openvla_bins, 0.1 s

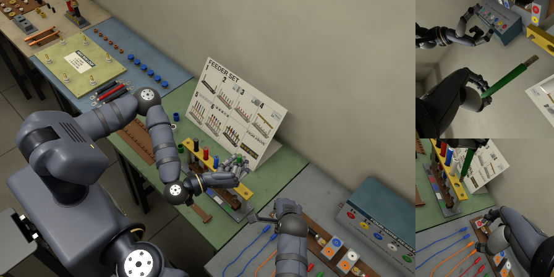R 219 257 1089, 0 60 80, 20 -79 59, 50, tips 15 14 124, 24 79 125, 7 79 125, -10 40 66, -21 39 59. L 97 65 1079, 51 -74 44, -86 -41 30, 12, tips 16 -33 124, 23 -60 125, 7 -59 125, -10 -43 56, -22 -42 51. Base. Camera 2027, 0 -60 -80

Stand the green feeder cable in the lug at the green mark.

128 128 128 128 128 128 132 128 128 128 128 128 128 128 128 128 128 128 128 128 128 128 128 130 131 128 128 128 0 128 128 128 128 128 128 128 128 128 128 128 128 128 128 128 128 128 128
